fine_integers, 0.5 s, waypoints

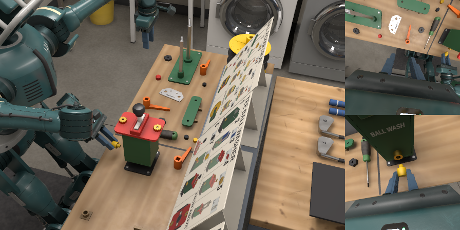R 346 2 59, 70 0 -72, -1 -100 -1, 22. L 381 313 298, 0 1 -100, 0 -100 -1, 39. Base. Camera 823 -865 1137, -20 69 -69, 96 29 1
34586,226,5943,-29050,193,-11823,2231,38121,31313,29777,-31349,58,29,3926,0,0,0

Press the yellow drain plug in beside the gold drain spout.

34987,351,6148,-29030,-40,-11904,33,38122,31277,29752,-31352,56,29,3926,-1,-8,-1
